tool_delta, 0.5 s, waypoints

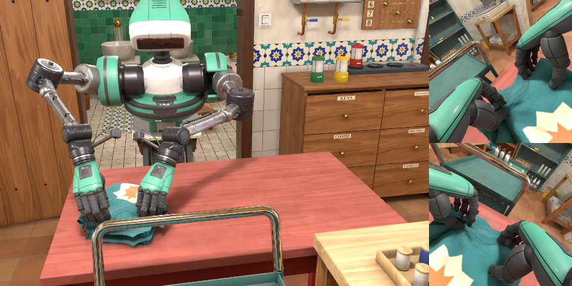R -303 576 998, 22 97 10, 19 6 -98, 47, tips 15 16 125, 21 78 126, 4 78 126, -13 79 122, -28 81 109. L -197 581 995, -22 97 -1, 25 7 97, 3, tips 16 -41 123, 20 -59 126, 4 -59 125, -13 -54 122, -28 -55 109. Base. Camera 644, -1 36 93, 100 1 0

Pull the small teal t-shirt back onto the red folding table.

R499500506498500500501t500499500i500500500m500501500r501500500l500500500 L500500501500500500497t503475488i500519493m500509496r500501499l500501500 B500500500
